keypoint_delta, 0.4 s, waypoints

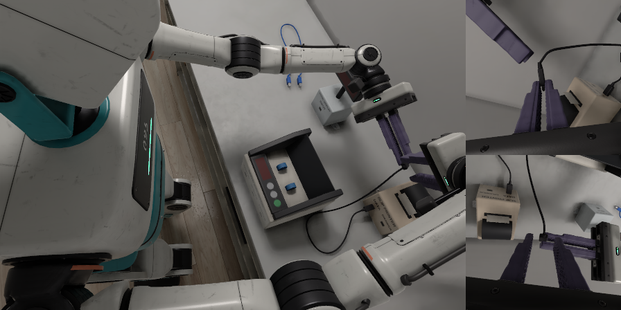R 418 517 213, 20 88 43, -44 -31 84, 35. L 442 564 255, 33 25 -91, -58 81 1, 8. Base. Camera 797, 6 91 41, 100 -6 0

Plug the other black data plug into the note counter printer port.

R508538516495497510501500497 L500500500504493500495506500 B500500500
